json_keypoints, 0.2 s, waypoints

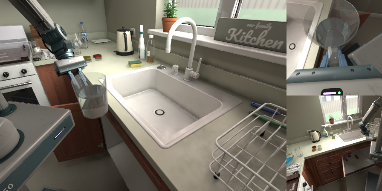R 199 280 1036, 50 -28 -82, -48 -88 1, 22. Camera 541 -181 1318, -16 84 -52, 98 19 0
{"arm": {"points": [138.2, 313.7, 1134.2, 208.8, 298.0, 1036.2, 188.6, 261.2, 1036.5]}}

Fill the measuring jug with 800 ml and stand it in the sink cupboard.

{"arm": {"points": [130.9, 308.2, 1134.4, 197.7, 280.8, 1038.0, 187.9, 263.4, 1038.2]}}
